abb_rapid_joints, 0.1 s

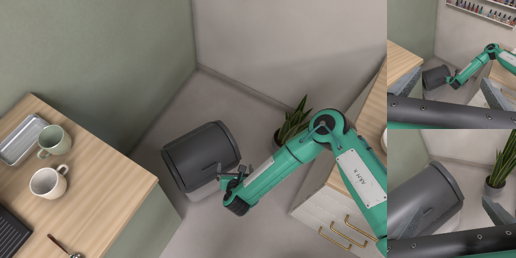R joints 77 45 -122 102 -151 90 140, 573 -405 560, 40 -69 -61, -87 -50 0, 110. L joints 73 34 -27 130 -94 77 24, 455 51 1116, 37 -85 -37, -91 -41 4, 110. Torso joints 433. Camera 436 -49 1641, 31 -34 -89, -83 -56 -7
T_ROB_R: MoveAbsJ [77.5,44.9,-122.3,101.7,-150.5,90.4,140.3], vmax, fine, tool0;
T_ROB_R: g_MoveTo 109.5;
T_ROB_L: MoveAbsJ [72.9,33.8,-27.3,129.6,-94.5,76.7,24.2], vmax, fine, tool0;
T_ROB_L: g_MoveTo 110.0;
Set_torso [432.8];

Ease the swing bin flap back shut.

Stop;
